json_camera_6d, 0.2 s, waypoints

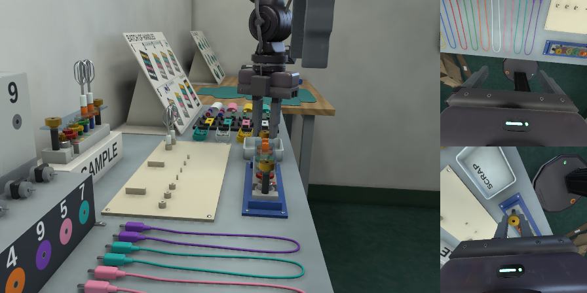R 91 -31 789, -2 96 28, 86 16 -49, 24. L 84 -95 382, -2 96 29, 9 -29 95, 110. Base. Camera 1082, 2 -96 -29
{"right": {"position": [0.091, -0.031, 0.789], "rotation": [0.513, -0.233, 0.826, 0.858, 0.164, -0.487], "gripper": 0.024}, "left": {"position": [0.084, -0.095, 0.382], "rotation": [-0.996, -0.046, 0.078, 0.088, -0.286, 0.954], "gripper": 0.110}, "base": [0.000, 0.000, 0.000]}

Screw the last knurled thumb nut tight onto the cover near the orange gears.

{"right": {"position": [0.091, -0.031, 0.788], "rotation": [0.860, -0.125, 0.494, 0.509, 0.256, -0.822], "gripper": 0.020}, "left": {"position": [0.084, -0.094, 0.382], "rotation": [-0.996, -0.045, 0.079, 0.088, -0.286, 0.954], "gripper": 0.110}, "base": [0.000, 0.000, 0.000]}
